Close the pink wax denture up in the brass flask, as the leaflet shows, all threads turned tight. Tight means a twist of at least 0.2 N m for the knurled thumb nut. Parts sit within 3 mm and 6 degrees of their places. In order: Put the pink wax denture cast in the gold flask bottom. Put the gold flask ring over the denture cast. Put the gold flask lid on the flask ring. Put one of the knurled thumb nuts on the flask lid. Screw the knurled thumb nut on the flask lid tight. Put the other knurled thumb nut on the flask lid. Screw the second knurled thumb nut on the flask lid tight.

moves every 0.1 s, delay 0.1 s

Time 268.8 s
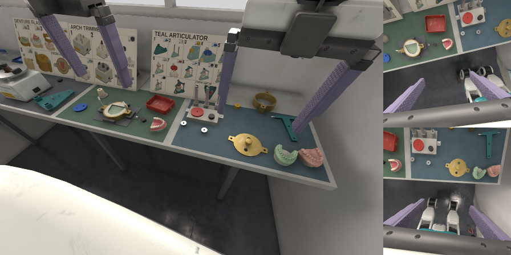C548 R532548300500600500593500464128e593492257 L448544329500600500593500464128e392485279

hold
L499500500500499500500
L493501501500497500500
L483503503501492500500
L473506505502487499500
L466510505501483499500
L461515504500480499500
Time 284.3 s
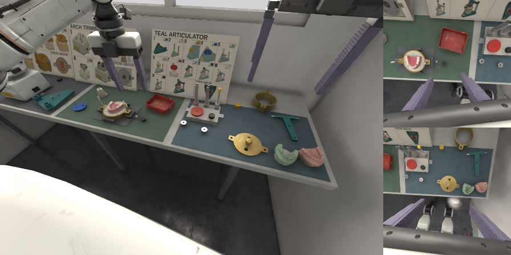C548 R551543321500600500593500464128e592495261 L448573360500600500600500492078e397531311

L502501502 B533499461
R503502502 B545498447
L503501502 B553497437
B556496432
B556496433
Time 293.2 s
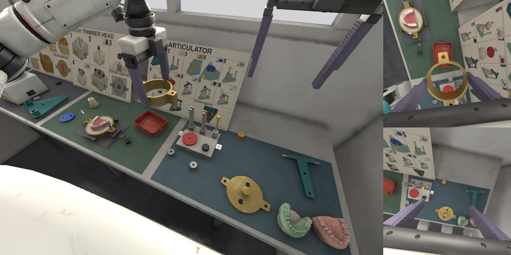C548 R549545326500600500594500466128e587498263 L467572350500600500545500589108e406527316

L502498500 B500500515
R502500499
L502498500
hold
hold
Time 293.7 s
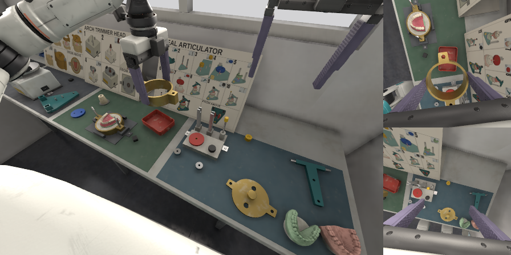C548 R553546327500600500593500464128e588499265 L472574353500600500547500588108e408528319

L499498500
hold
hold
L485500501
L469502502500500499500
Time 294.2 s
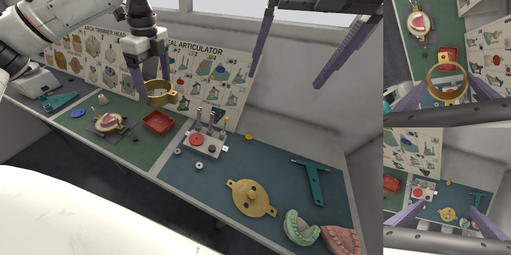C548 R553546327500600500593500464128e588500264 L471574354500600500547500588108e408528319

L453505502
L444506503
L440508503500499500500
L440509503
L441511503500499501500
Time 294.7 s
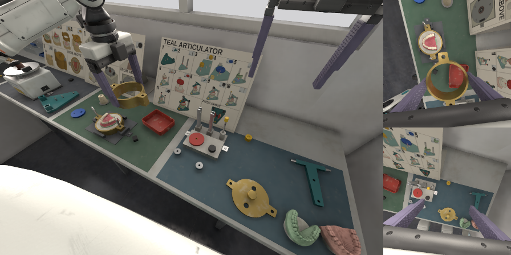C548 R553546327500600500593500464128e588500264 L443578355501600500547499588108e391532308

L442513503
L446518502
L453521502
L470522502
L486519501
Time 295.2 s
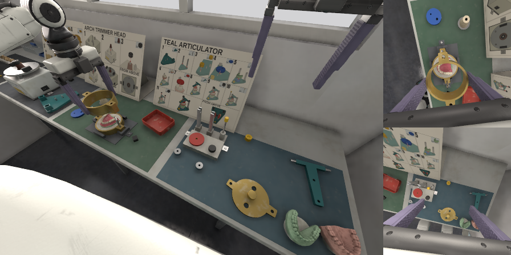C548 R553546327500600500593500464128e588500264 L414588357501600500546500589108e378536294

L496510500
hold
L501498500
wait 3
L500499499
L500501500
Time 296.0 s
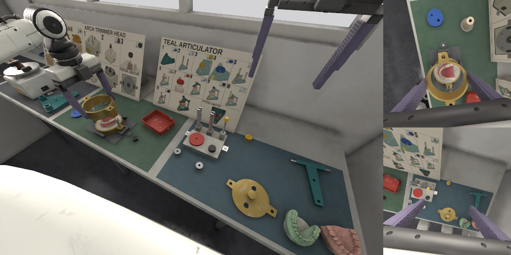C548 R553546327500600500593500464128e588500264 L413593357500600500546500589108e377537292

L499503500
L500504500
L500504499
L500503499
L500503500
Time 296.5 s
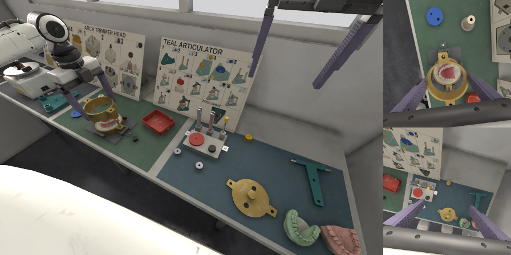C548 R553546327500600500593500464128e588500264 L412595357500600500546500589108e376537292

L500503500
L500504500
L500504500
L500504500
L500503500
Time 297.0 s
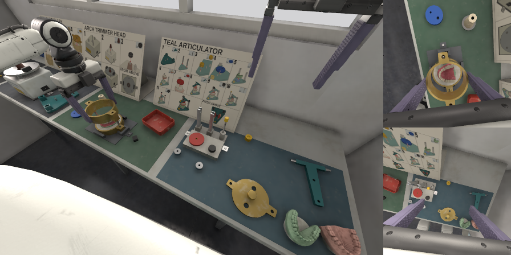C548 R553546327500600500593500464128e588500264 L412598357500600500546500589108e376538291

L501503500
L501504500
L500504500
L500504500
L500504500
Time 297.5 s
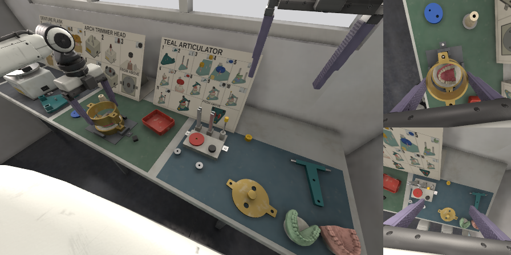C548 R553546327500600500593500464128e588500264 L412601357500600500546500589108e376538291

L500503500
L500503500
L501504500
L501504500
L500503500
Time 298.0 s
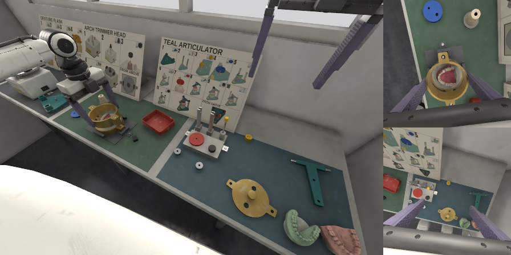C548 R553546327500600500593500464128e588500264 L412604357500600500546500589108e376539291

L500503500
L500504500
L500504500
L500504500
L500503500
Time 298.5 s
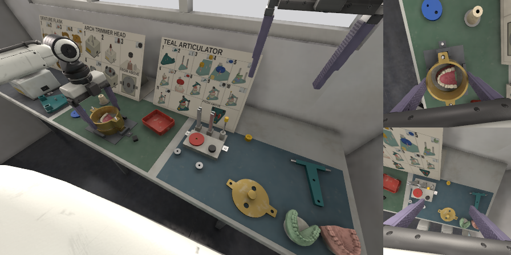C548 R553546327500600500593500464128e588500264 L412607357500600500546500589108e376539291

L500503500
L500503500
hold
L500499500500500500500
hold
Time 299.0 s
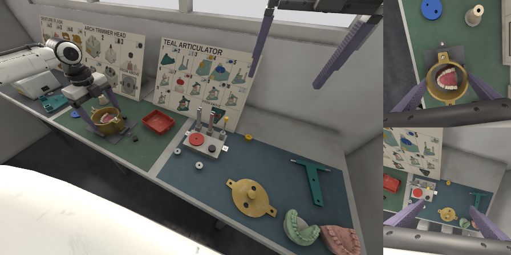C548 R553546328500600500593500464128e588500265 L412608358500600500546500589108e376539292

hold
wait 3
L500499500500500499516
L501500500
hold
hold
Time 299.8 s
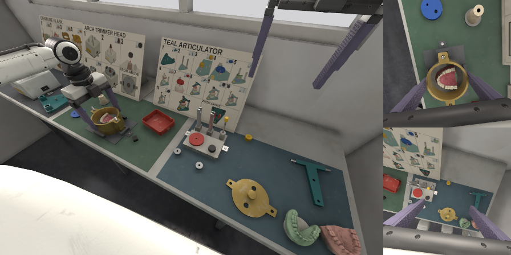C548 R553546327500600500593500464128e588500265 L412608358500600500546499589118e376539291

L500501499
hold
hold
R502501501 L500498500
R511506505 L500485500
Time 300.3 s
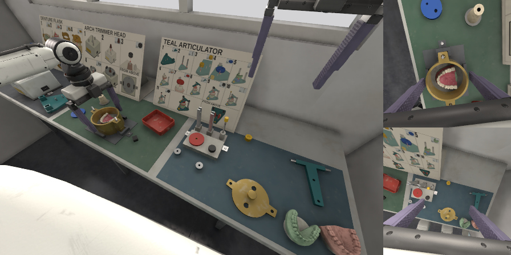C548 R553546327500600500593500464128e588500265 L413609357501600500546500589124e376539291

R523513510 L504472498500501500500
R535521515 L522472489500503500500
R543526519 L541479478500505500500
R547528521 L550486473500506500500
R546526521 L553491471499506500500
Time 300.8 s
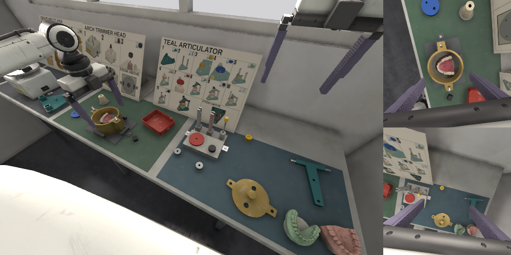C548 R567555334500600500593500464128e592505266 L422598352501600501550499587124e377538292

R539522517 L554495470499507500500
R529517513 L554497471499508500500e516499522
R515509508 L554497471499508500500e519498525
L554498471499508499500e525499527
R500500500 L553499470499508499500e529500528
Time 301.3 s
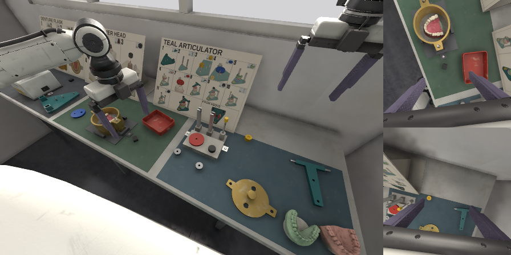C548 R585565342499600500593501464128e593513269 L451595336500600501561500579124e384538302

L554499470500508499500
L554500471500508499500
L554500471499509499500
L554501471499509499500
L554501471500508499500e555498523
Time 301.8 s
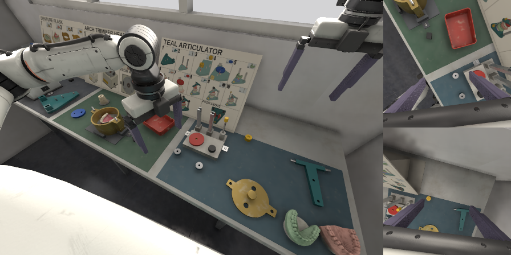C548 R585565342500600500593500464128e593513268 L480594320500600500573500569124e406539318

L554502471500508500500e558497519
L553503471500509500500e560498514
L553503471500508499500e560500508
L553504471500508499500e560500502
L554505471500507499500
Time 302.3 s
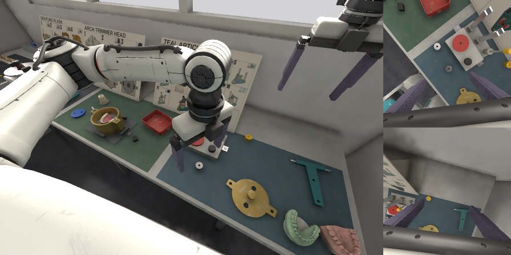C548 R585565342500600500593500464128e593513268 L509595304499600500582500557124e439538327

L554506471500507499500
L553509471499507499500
L551512473500506499500
L540515480500505498500
L526517487500504498500
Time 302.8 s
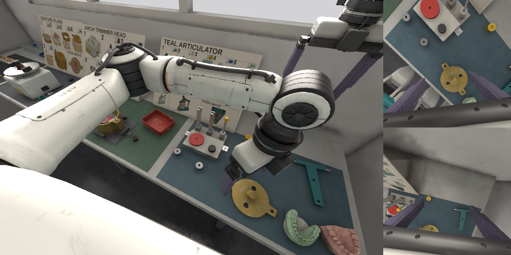C548 R585565342500600500593500464128e593513268 L538599288499600500589501546124e471539321

L512512494
hold
hold
L500500501
hold
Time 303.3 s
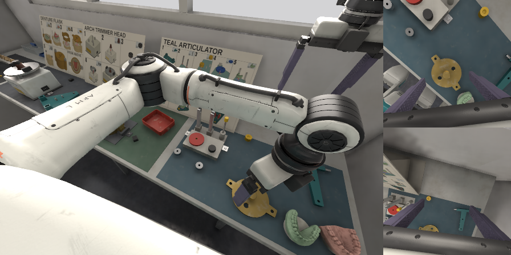C548 R585565342500600500593500464128e593513268 L545604284501600500591499542124e478541318

hold
L500500500500500500460
L500500500500500500460
L500500500500500500460
hold
L500500500500500500460
L500500500500500500462
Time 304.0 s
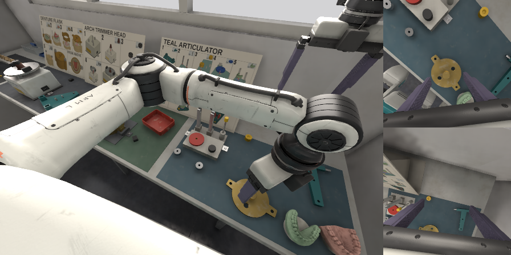C548 R585565342500600500593500464128e593513268 L545604284501600500591499542083e477541319

hold
hold
L500504500
L499511499
L499518499
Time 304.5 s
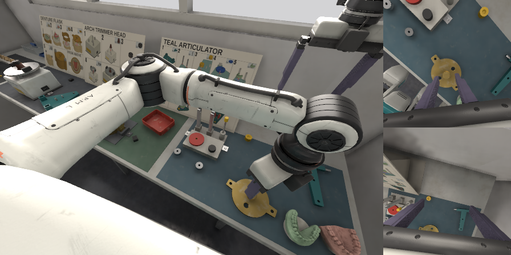C548 R585565342500600500593500464128e593513268 L545605284501600500591499542045e477542319

L499521499e501507499
L500520500
L500516500
L500510500
L500504500
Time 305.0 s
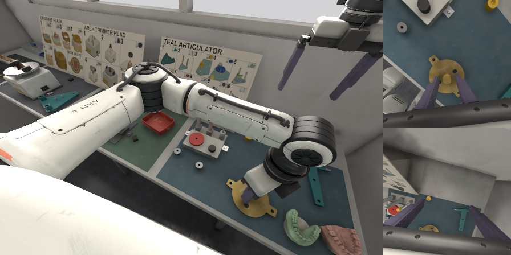C548 R585565342500600500593500464128e593512268 L544615284501600500591499542045e477546318

hold
hold
L500500500500500501460
L500500500500500501460
L500500500500500500460
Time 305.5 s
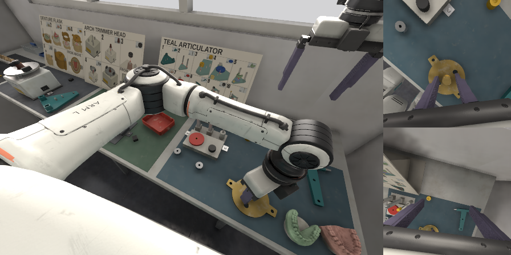C548 R585565342500600500593500464128e593512268 L544616284500600500591500542045e477546318

hold
L500500500500500500460
L500500501500500500475
L500498501
L499488501
L496477503
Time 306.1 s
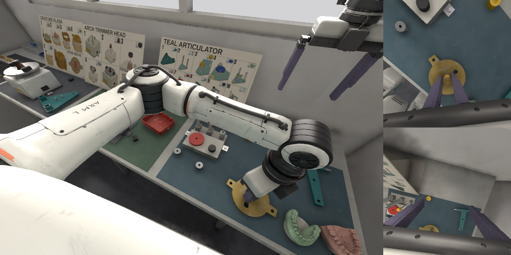C548 R585565342500600500593500464128e593512268 L544616284500600500591500542025e477546318

L488470507
L478469511
L468471518
L460475523
L453479526499499501500e449490514
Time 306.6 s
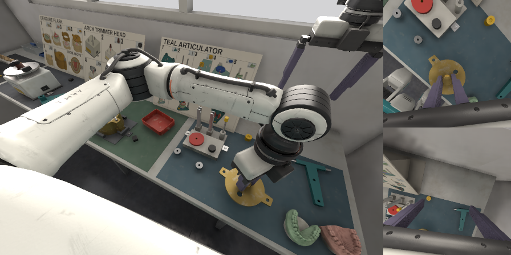C548 R585565342500600500593500464128e593512268 L535602289501600500591499542025e468540323

L449482528e444491510
L447484530500498500500e441493505
L445486530e437495500
L445487530500498501500e437497495
L446488530500497501500e440495489
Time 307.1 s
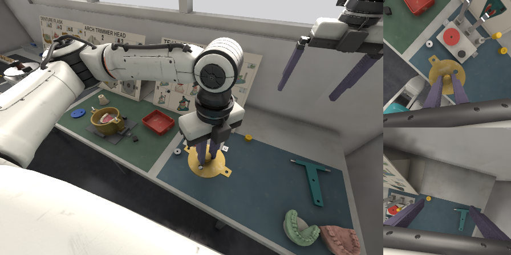C548 R585566342500600500593500464128e593513268 L508593305501600500590499544025e436537327

L446489530500497501500
L445489529500497501500
R500499500 L445488529500497501500
L445488529500497501500
L446487530500497501500
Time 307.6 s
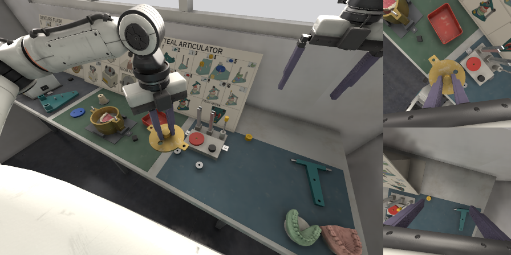C549 R584565340500600500593500464128e593513267 L478587319501600500587500549025e404536316

L446487530501497501500
L445486529501497500500e469495472
L445487529500497500500
L445490530
L446495530500498501500
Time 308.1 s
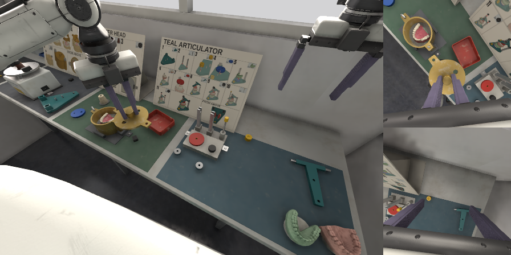C548 R585565342500600500593500464128e593512268 L448580337501600500584499554025e385535302

L446500531501497501500
L446505530501497501500
L450514528
L458522525501498501500
L474525516
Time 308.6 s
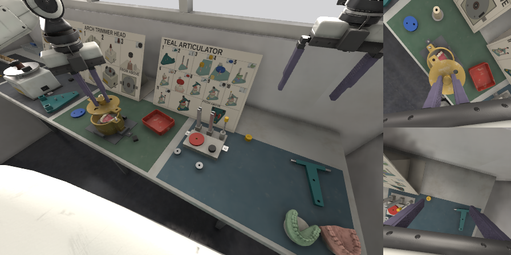C548 R585565342500600500593500464128e593513268 L420583353501600499582500557025e378536294

L489522507
L497512502
L500503501
hold
hold
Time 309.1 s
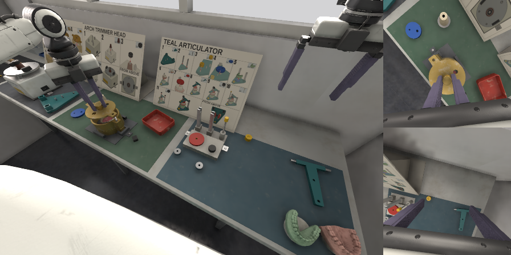C548 R585565342500600500593500464128e593513268 L412592357500600500582500558025e377538292

hold
L501500500
L501502500
L501503499
L500503499
L500503500
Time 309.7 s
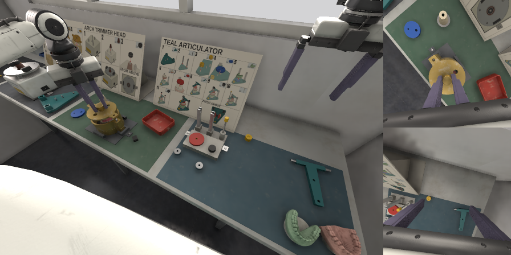C548 R585565342500600500593500464128e593513268 L413594357500600500582500558025e377538292

L500504500
L500504500
L500503500
L500503500
L500504500
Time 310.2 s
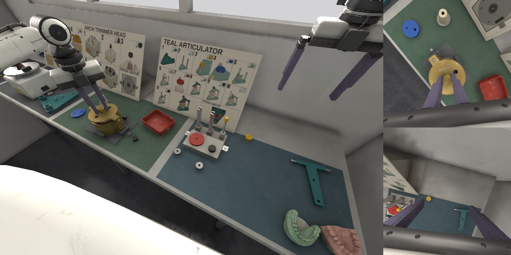C548 R585565342500600500593500464128e593513268 L413597357500600500582500558025e377538292

L500504499
L500503499
L500503500
L500503500
hold
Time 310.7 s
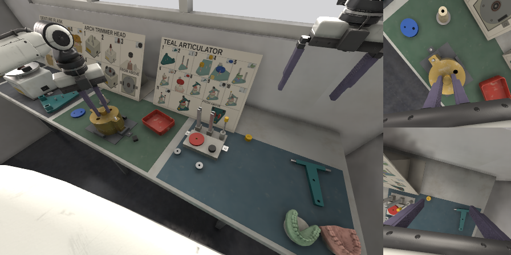C548 R585565342500600500593500464128e593513268 L413599357500600500582500558025e376539292

hold
L500498500
hold
hold
hold
L500500500500500500519
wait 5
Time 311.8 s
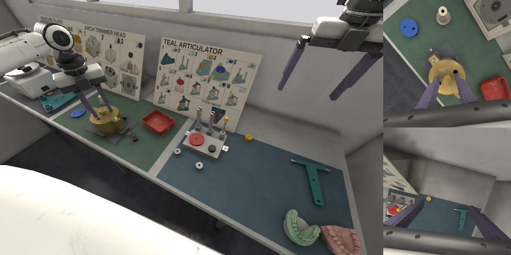C548 R585565342500600500593500464128e593513268 L412599357500600500582500558044e376539292

L501495499
L502483499500501500500
L511476495500505500500
L531480486500511500500
L548488479499517500500
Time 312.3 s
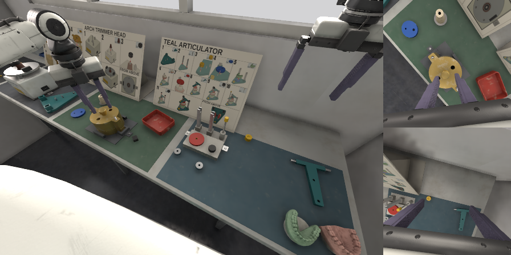C548 R585565342500600500593500464128e593513268 L416592356500600501585500553044e377538292

L554495476499521500500
L555501476500522500500
L555505475500523500500
L555507475499524499500e520501523
L554509475499525499500e522501523
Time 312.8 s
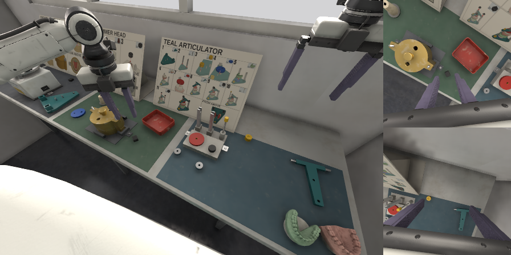C548 R585565342500600500593500464128e593513268 L446591342499600501599500515044e383539301

L553511476499525500500
L553513476499524500500
L554515476500523499500
L552518476500522499500
L546521479500518499500e535510519
